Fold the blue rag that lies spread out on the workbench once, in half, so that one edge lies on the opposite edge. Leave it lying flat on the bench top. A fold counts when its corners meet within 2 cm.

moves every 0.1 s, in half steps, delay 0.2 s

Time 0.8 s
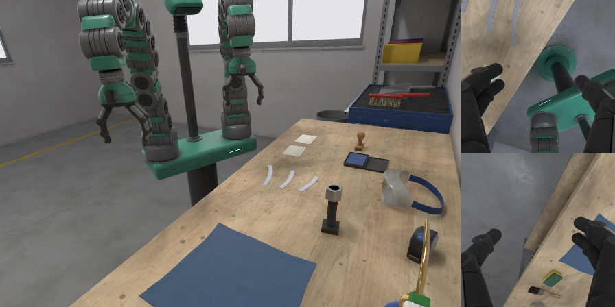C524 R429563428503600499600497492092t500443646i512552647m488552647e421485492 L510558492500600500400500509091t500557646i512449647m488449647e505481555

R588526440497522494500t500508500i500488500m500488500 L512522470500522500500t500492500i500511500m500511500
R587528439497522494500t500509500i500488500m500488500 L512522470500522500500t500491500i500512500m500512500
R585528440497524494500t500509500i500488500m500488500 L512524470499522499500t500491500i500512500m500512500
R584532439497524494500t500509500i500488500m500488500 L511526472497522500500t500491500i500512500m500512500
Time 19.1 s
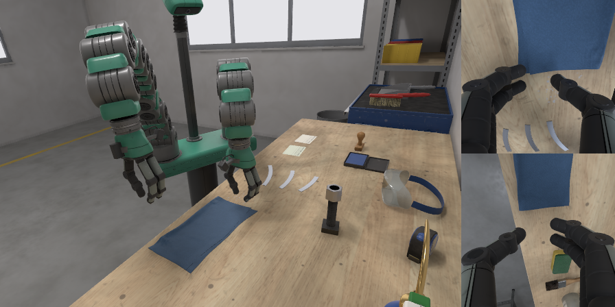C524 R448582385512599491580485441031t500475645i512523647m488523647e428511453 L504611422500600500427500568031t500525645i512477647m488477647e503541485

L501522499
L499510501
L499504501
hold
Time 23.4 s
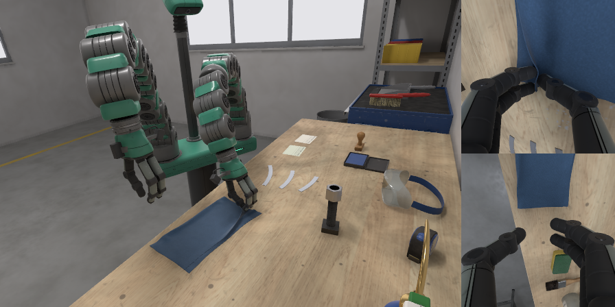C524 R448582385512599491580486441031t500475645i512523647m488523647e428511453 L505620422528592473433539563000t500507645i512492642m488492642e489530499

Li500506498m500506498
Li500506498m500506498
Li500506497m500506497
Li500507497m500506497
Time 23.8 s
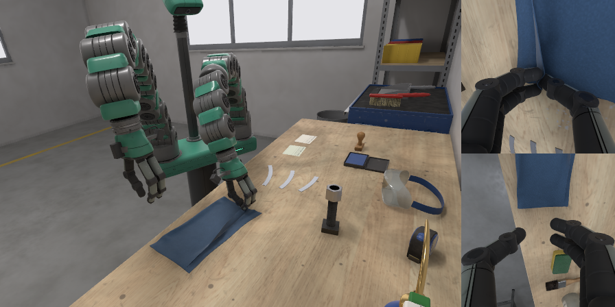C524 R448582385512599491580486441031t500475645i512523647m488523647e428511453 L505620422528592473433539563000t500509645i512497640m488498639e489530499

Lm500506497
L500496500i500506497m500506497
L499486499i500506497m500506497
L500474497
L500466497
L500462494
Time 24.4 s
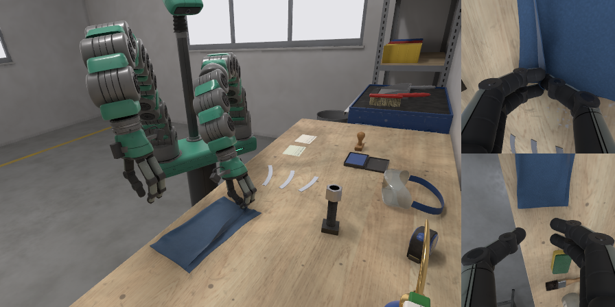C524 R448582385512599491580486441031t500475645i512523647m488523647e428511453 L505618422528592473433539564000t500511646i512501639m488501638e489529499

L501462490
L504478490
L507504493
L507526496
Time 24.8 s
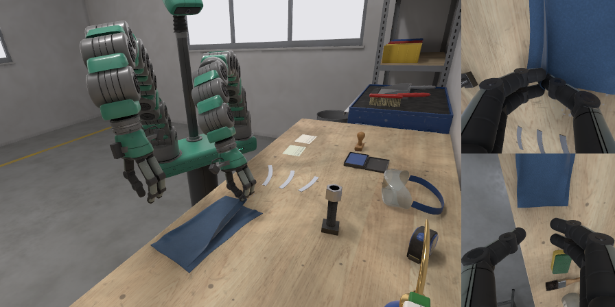C524 R448582385512599491580486441031t500475645i512523647m488523647e428511453 L505610420528592473433539563000t500511646i512501638m488501638e489526499

L507534496
L506534497
L504530499
L503520500
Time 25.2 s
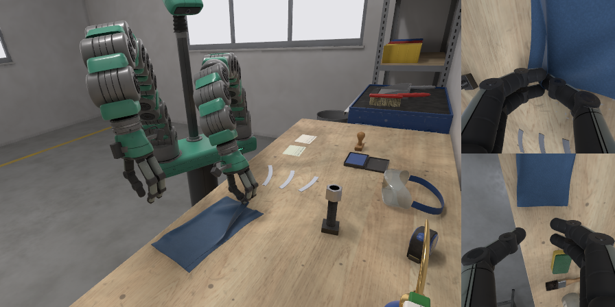C524 R448582385512599491580486441031t500475645i512523647m488523647e428511453 L506614419528592473433539564000t500511646i512501638m488502638e490529498

hold
hold
hold
L501502499
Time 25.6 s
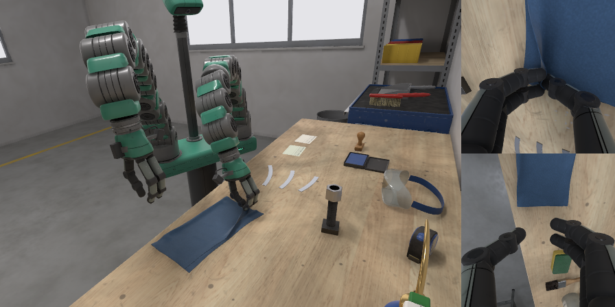C524 R448582385512599491580486441031t500475645i512523647m488523647e428511453 L507619419528592473433539563000t500511646i512501638m488502638e490531497

L503504497
L503506500
L503506500
hold
L500502500
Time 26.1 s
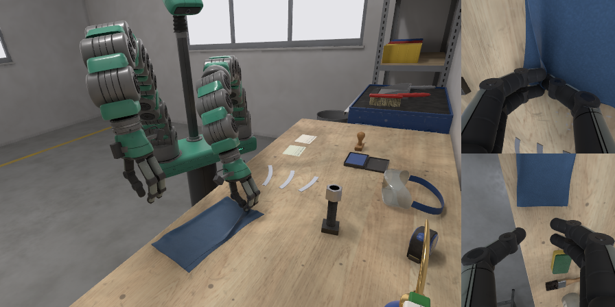C524 R448582385512599491580486441031t500475645i512523647m488523647e428511453 L507619419528592473433539563000t500511646i512501638m488501638e490532496

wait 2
Li500495504m500495504
Li500492504m500492504
Li500492504m500492504
Li500492504m500492504
Li500492503m500492503
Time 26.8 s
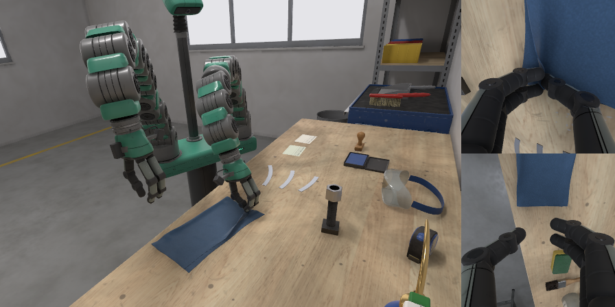C524 R448582385512599491580486441031t500475645i512523647m488523647e428511453 L507620419528592473433539563000t500509645i512496641m488497641e490532496

Li500492503m500492503
Li500491503m500491503
Li500491503m500491503
Li500492502m500492502
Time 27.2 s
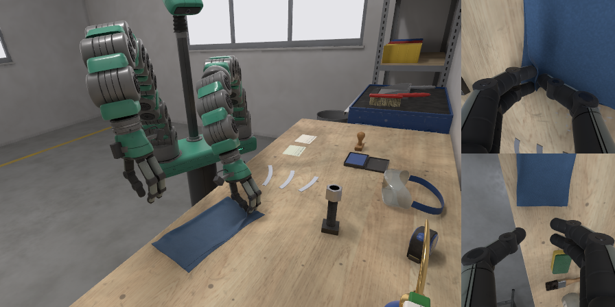C524 R448582385512599491580486441031t500475645i512523647m488523647e428511453 L507620419528592473433539563002t500508645i512488645m488489645e490532496

Li500493501m500493501
Li500494501m500493501
Li500494500m500493500
Li500494500m500494500
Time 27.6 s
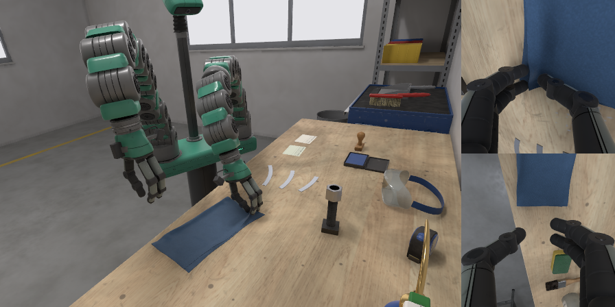C524 R448582385512599491580486441031t500475645i512523647m488523647e428511453 L507620419528592473433539563013t500508645i512478648m488478648e490532496

Li500494500m500494500
Li500494500m500493500
L500498500i500494500m500493500
L500494500i500494500m500493500
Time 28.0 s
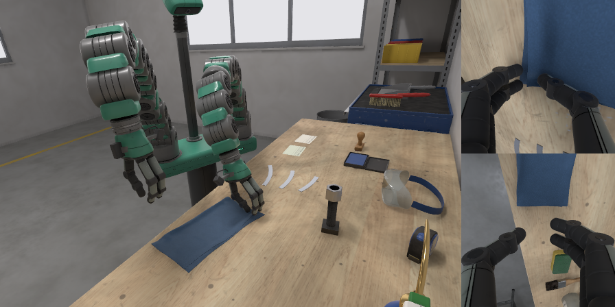C524 R448582385512599491580486441031t500475645i512523647m488523647e428511453 L507620419528592473433539563019t500508645i512472648m488471648e490532496

L499486501i500494500m500493500
L499476501i500494500m500493500
L497464503501498501500i500494499m500494499
L493454510504496504500i500494499m500494499
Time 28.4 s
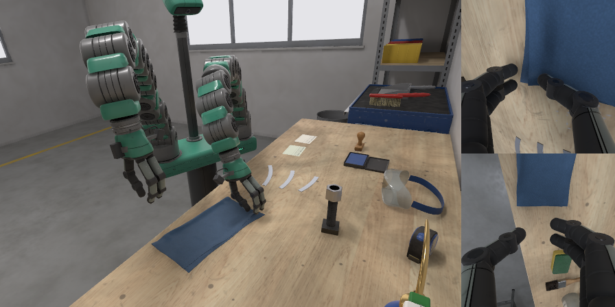C524 R448582385512599491580486441031t500475645i512523647m488523647e428511453 L507618419528592473433539564028t500508645i512464648m488462648e490530497

L489444517506494508500i500494499m500495499
L485436524510492513500i500494499
L482426527513490512500
L484420529514490514500i500498500
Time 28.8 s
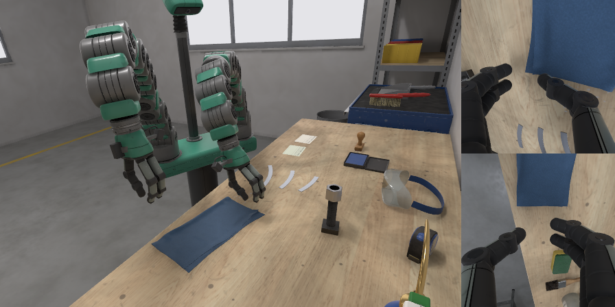C524 R448582385512599491580486441031t500475645i512523647m488523647e428511453 L506609421526594476430535562034t500508645i512458647m488456647e491526499

L486426529513490512500
L486436523510492513500
L489456517509494508500
L495478509
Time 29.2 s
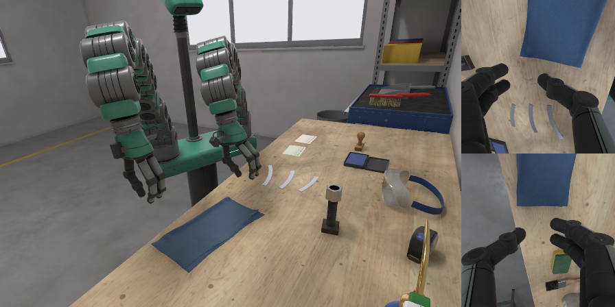C524 R448582385512599491580486441031t500475645i512523647m488523647e428511453 L502592427518597485423523560036t500508645i512454647m488454647e492519500

hold
L500498500501500501500
hold
hold
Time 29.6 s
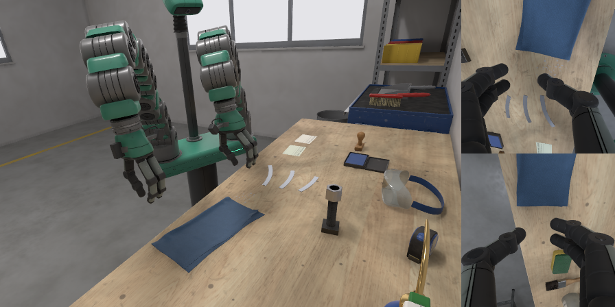C524 R448582385512599491580486441031t500475645i512523647m488523647e428511453 L501586430514598489421518558036t500508645i512454647m488454647e493518500

R524526498504504504500t500496500i500504500m500504500 L510524484499510504500t500515501i500504500m500504500
R549554495509508511500t500491500i500510500m500510500 L521552467496522510500i500509500m500509500
R559574493512510514500t500486500i500514500m500514500 L528574460500526514500i500512500m500512500
R554580493509510511500t500485500i500515500m500515500 L528582460503524514500i500512500m500512500
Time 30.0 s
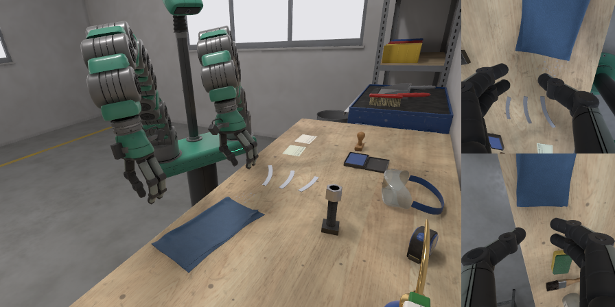C524 R450584385510599492579487440033t500474645i512524647m488524647e430512452 L501588429512599489422516561039t500511645i512455647m488455647e494519499

R538594498506508508500t500490500 L526592461507516513500i500512500m500512500
R523590500503504506500 L525596468512510511500i500512500m500512500
R508576500 L519580477511506508500t500498499i500501500m500501500
R501554499 L512560487511502505500t500494498i500502499m500502499e526586458
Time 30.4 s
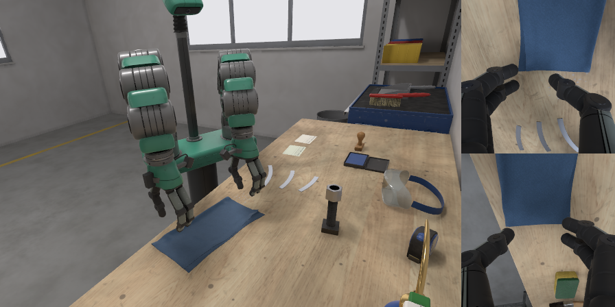C524 R461604384501600499575499434066t500458645i512541647m488541647e442527444 L507608419500600492433506574035t500523646i512470647m488471647e505540486

R499532499 L506540494509500503500t500501500i500505500m500504500e522556474
R500520500 L503530500t500498499i500505499m500504499e515530487
L500512500501500501500t500495498i500507499m500506499
Lt500502500i500502500m500502500
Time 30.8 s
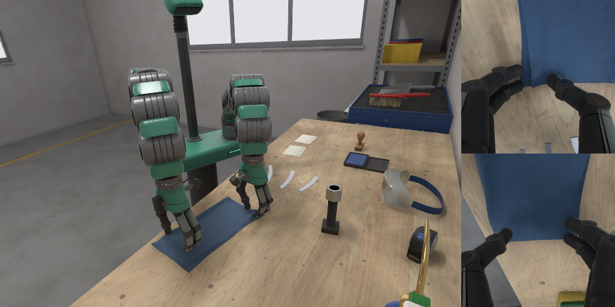C524 R462614384500600499575499434067t500457645i512542647m488542647e443530443 L510620417496600500434498575028t500520645i512474647m488474646e508552480

R500500500 L500504500t500499500i500501500
Lt500497500i500502500m500502501
Lt500496500m500501501
Lt500498500
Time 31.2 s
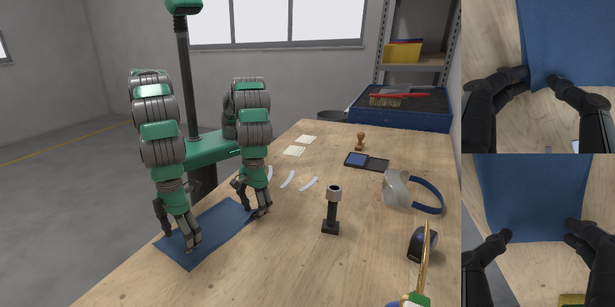C524 R462615384501600499575499434067t500457645i512542647m488542647e443531443 L510621417496600500434497575023t500519644i512479646m488479645e509553480

hold
Lt500496501
hold
Lt500495501
hold
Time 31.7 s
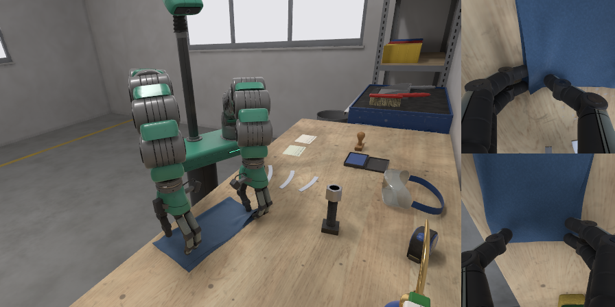C524 R462615384501600499575499434067t500457645i512542647m488542647e443531443 L510621417496600500434497575018t500515645i512481646m488480645e509554479

hold
hold
hold
hold
hold
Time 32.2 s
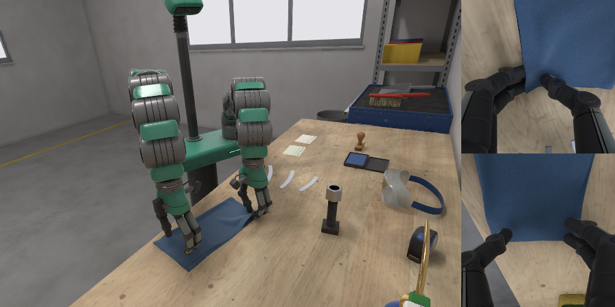C524 R462615384501600499575499434067t500457645i512542647m488542647e443531443 L510621417496600500434497575013t500511645i512481646m488480646e509554479

hold
L499502499494500494500
L499502501488500489500e472438529
L499502504487500488500e468436536
L497502506486500489500e471446536
R500500500 L497500506480500483500e468446542
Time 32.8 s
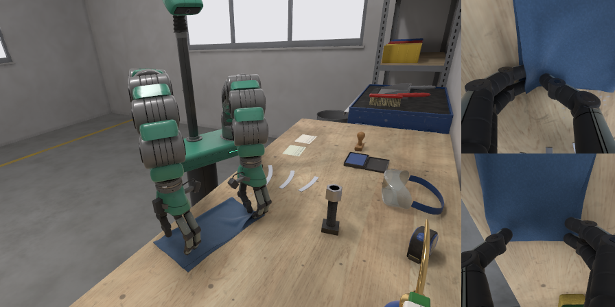C524 R462615384501600499575499434067t500457645i512542647m488542647e443531443 L509621417501600495434504575012t500509645i512481646m488480646e506548482

L496500504477500478500
L494500506474500475500t500502501
L496498504473500476500
L497500503481500485500
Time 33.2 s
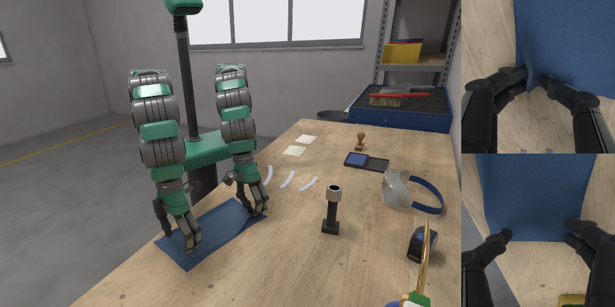C524 R462615384501600499575499434067t500457645i512542647m488542647e443531443 L509620417513597481435523573011t500508645i512481646m488480646e500536490

hold
L503502500499500499500
hold
hold
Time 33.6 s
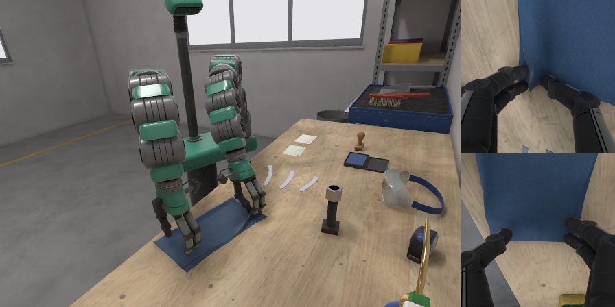C524 R462615384501600499575499434067t500457645i512542647m488542647e443531443 L509620418522593470438537570012t500510645i512481646m488480646e495531497

Li500504501m500504501
Li500508497m500509497
Li500508497
Li500508497m500508497
Li500508497m500508497
Li500508497m500508497
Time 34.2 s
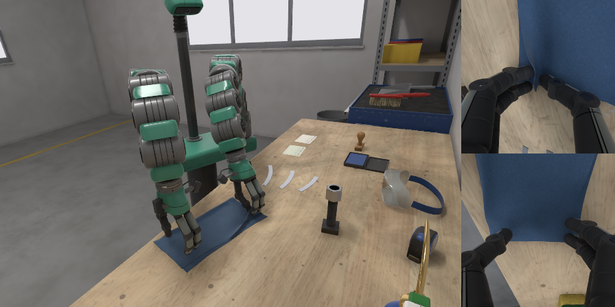C524 R462615384501600499575499434067t500457645i512542647m488542647e443531443 L509620418522593470438537570004t500510645i512488643m488488644e495531497

Li500507497m500508497
Li500507497m500507497
L500500500i500506497m500507497
Li500506497m500506497
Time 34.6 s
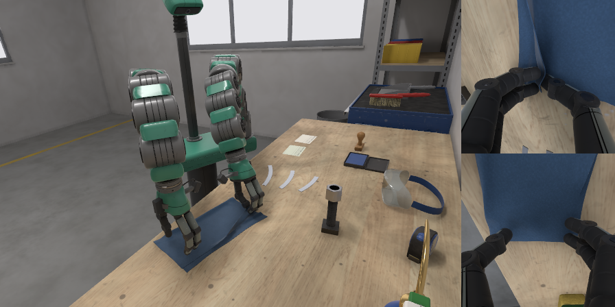C524 R462615384501600499575499434067t500457645i512542647m488542647e443531443 L509620418522593470438537570000t500509645i512496641m488496641e495531497

Li500506497
Lm500504498
R500502500 Li500505498
R500514500
R500526500
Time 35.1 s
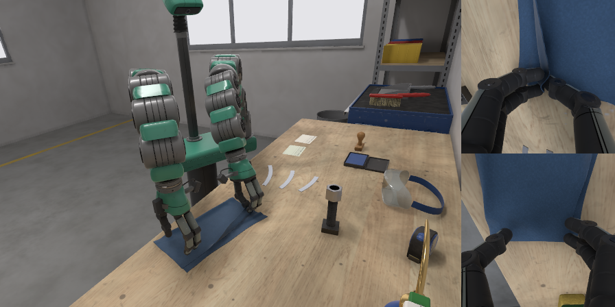C524 R462615384501600499575499434067t500457645i512542647m488542647e443531443 L509620418522593470438537570000t500511646i512499639m488500639e495531497

R500526500 L500494500500500503500
R501520499 L501484499501500504500
L503472494503500508500
R500504500 L503462491504500513500
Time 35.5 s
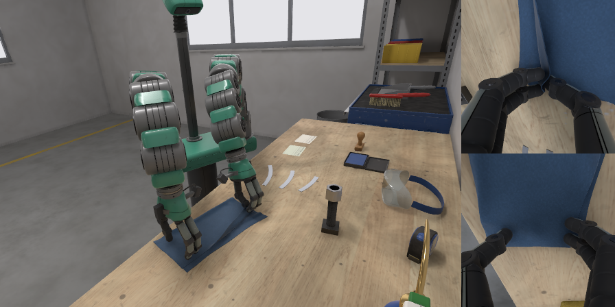C524 R462620384500600500575499434067t500457645i512542647m488542647e443532443 L509619418522593471438536570000t500512646i512500639m488501639e495530497

L505458486505502518500
L505466483505502521500
Rm500501500 L511488483505502521500
L512514484505502521500
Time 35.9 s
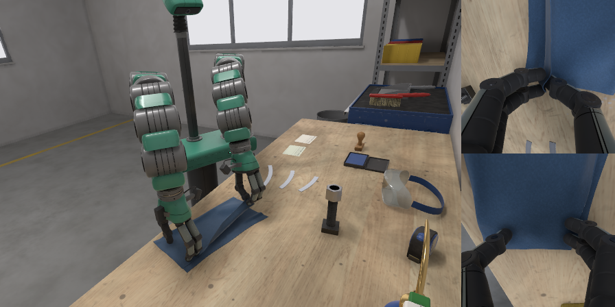C524 R462621384501600499575499434067t500457645i512542647m488542647e444533443 L510612416513595473436528571000t500512646i512501639m488502638e500529496

L513530490505502521500
L510538493503502517500
L507530496503502511500
L504526499
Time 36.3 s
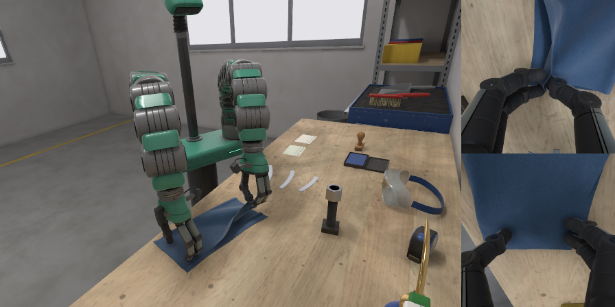C524 R462621384501600499575499434067t500457645i512542647m488542647e444533443 L512615413495597477433514573000t500513646i512501639m488502638e510537491

L500522500503500503500
L500518500
hold
Rt500499500 L500504500
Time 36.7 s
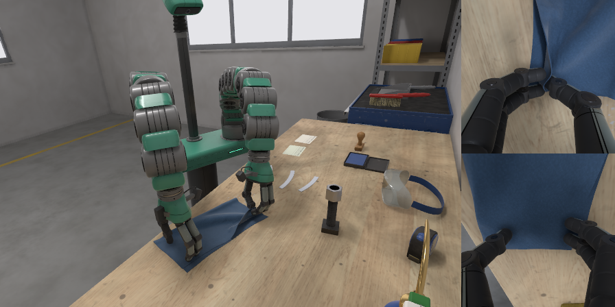C524 R462621384501600499575499434067t500457645i512542647m488542647e444533443 L512619412491597479433510573000t500513646i512501639m488502638e511540489

hold
hold
R500490500t500506500i500495500m500495500
R500478503t500511500i500489500m500489500
R506466517494502494500t500512500i500488500m500488500
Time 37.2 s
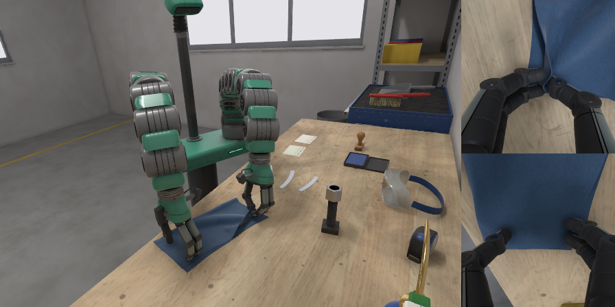C524 R462620384501600499575499434066t500458645i512541647m488541647e444533443 L512620412491597479433510573000t500512646i512501639m488502638e511541489

R515458531490502487500t500512500i500488500m500488500
R519454546486504483500t500512500i500488500m500488500 L501504501
R526456553483504481500t500512500i500488500m500488500
R534462557481504479500t500512500i500488500m500488500
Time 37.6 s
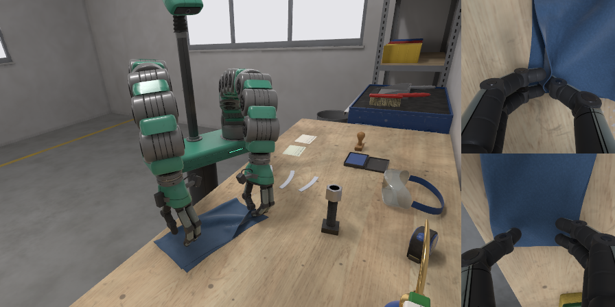C524 R465612390508599492573489433036t500473646i512527647m488527647e442521453 L512620412491597479433509573000t500512646i512501639m488502638e511541489

R536480560480504478500t500504499i500496499m500496499e497448589 L500504500
R538494564478504476500t500502500i500498500m500498500
R541500567478506476500t500501500i500499500m500499500 Lt500498499
R548502571477506478500t500506499i500495499m500495499 Lt500497499
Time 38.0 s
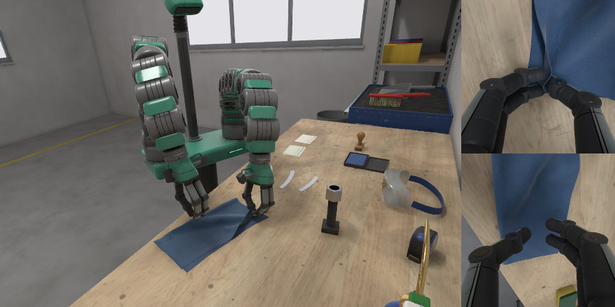C524 R472607401522595478569469434018t500482645i512518646m488517646e442511467 L513620412491597479433509573000t500512646i512501639m488502638e511541489

R555502575477506478500t500501500i500499500m500499500
R564506578478506479500t500504499i500496499m500496499 Lt500498499
R569512575481506482500t500499501i500499501m500499501
R568524568486504486500t500503499i500498499m500498499
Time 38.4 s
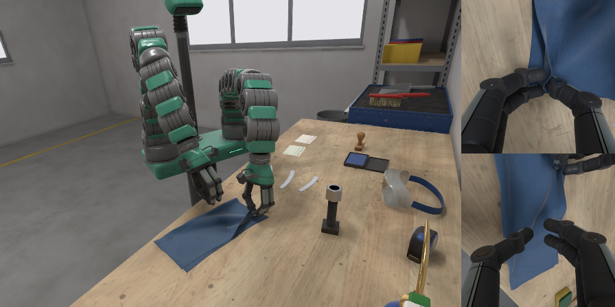C524 R483607416536585461558447438013t500485645i512515646m488515646e438506484 L512620412491597479433509573000t500512646i512501639m488502638e511541489

R556528554491502492500t500499500i500500501m500500501 Lt500498500
R543528536494502494500t500499500
R526530519t500498501
R513528510
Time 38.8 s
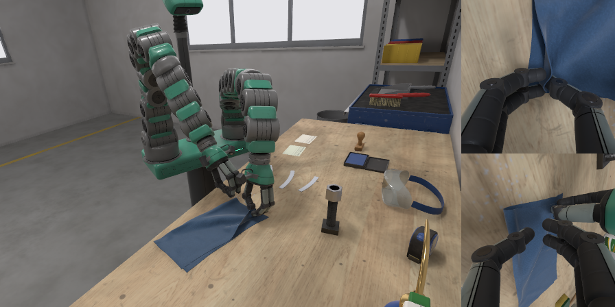C524 R496612429542577452552437442010t500486645i512514646m488514647e440509493 L513620412491597479433510573000t500513646i512502639m488502638e511541489

R503522503
R500516500m500500499
R497510497
R496504496
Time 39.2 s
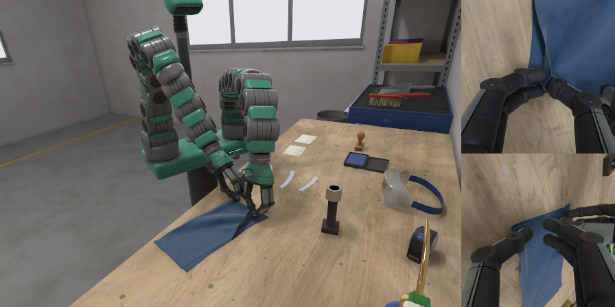C524 R499618431542576451551435443012t500485646i512514647m488514647e442513491 L513620412491597479433510573000t500513646i512501639m488502638e511541489

R489502492
R483500486
R478500482
R478500482
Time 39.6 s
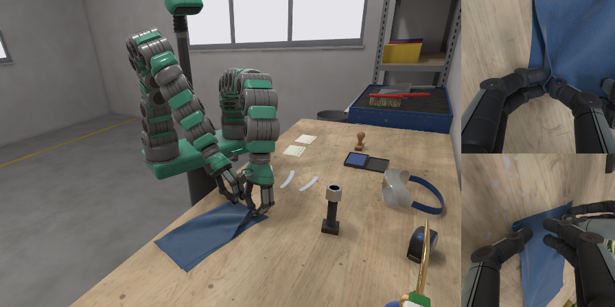C524 R497618430542576451551436443012t500485646i512514647m488514646e441514489 L513620412491597479433510573000t500513646i512501639m488502638e511541489

R478500482
R483496483
R487488488
R491480492500500500500
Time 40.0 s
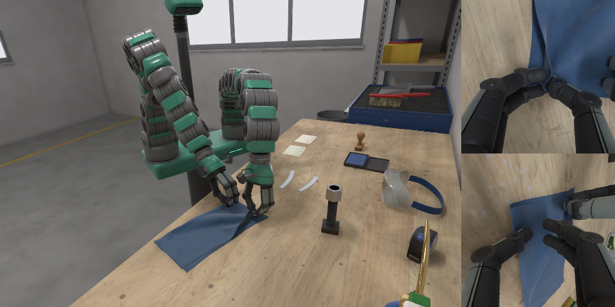C524 R492618426543577452551436443012t500485646i512514647m488514646e435514486 L513620412491597479433510573000t500513646i512501639m488502638e511541489

R490470490
R488466489
R493478493
R499492499
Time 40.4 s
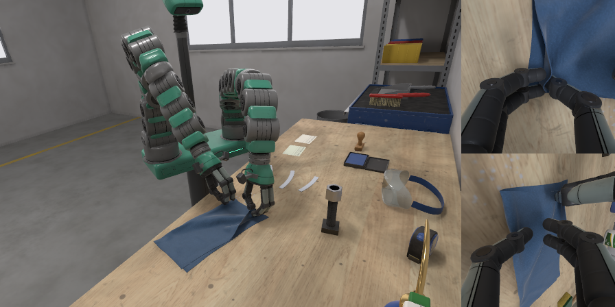C524 R490613424543576452551436443012t500485646i512514647m488514646e434512488 L513620412491597479433510573000t500513646i512501639m488502638e511541489

hold
hold
R480486486501498501500t500497500i500503499m500503500
R458468471504496504500t500491500i500509499m500509500
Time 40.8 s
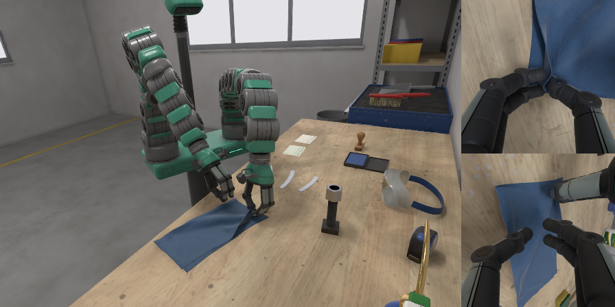C524 R490611423543577452551436443012t500485646i512514647m488514646e433510489 L513620412491597479433510573000t500513646i512501639m488502638e511541489

R444458460507494507500i500509500
R438452452510494510500
R437452447512492511500
R438454443513492512500
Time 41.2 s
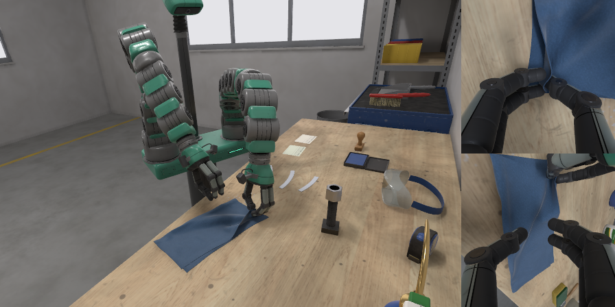C524 R481604417541580456555440442027t500477646i512522647m488521646e429507488 L513620412491597479433510573000t500513646i512501639m488502638e511541489

R440456442516492515500m500501500e505484460 L500500500
R442458439516492518500e512492450 L499498501500500497500
R449460437516490518500 L497496503497498489500
R454464439516492518500 L496494504497498480500
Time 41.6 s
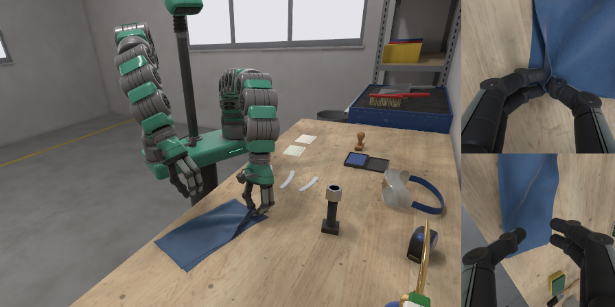C524 R467594405535588467564452440030t500476646i512523647m488523646e427502482 L513620412491597479433510573000t500513646i512501639m488502638e511541489

R459470441516492518500 L497492503497498477500
R467474448513492518500 L497492503497498477500
R469478451512494517500 L497498506495498479500
R474482455513494515500 L496500504494500480500
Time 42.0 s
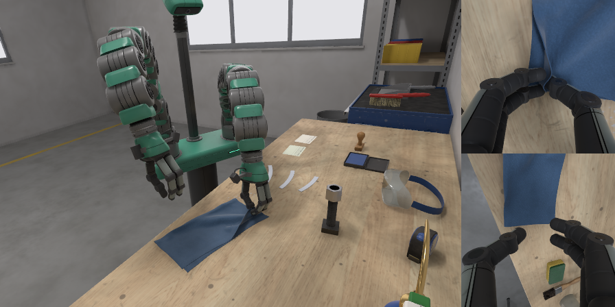C524 R456586391522596482575471440030t500476646i512523647m488523646e428504465 L512619413507597477434522572000t500513646i512501639m488502638e504536491

R478484459512494514500 L497502503494500480500
R484492471509496511500 L497506503497500486500
R493496487
hold
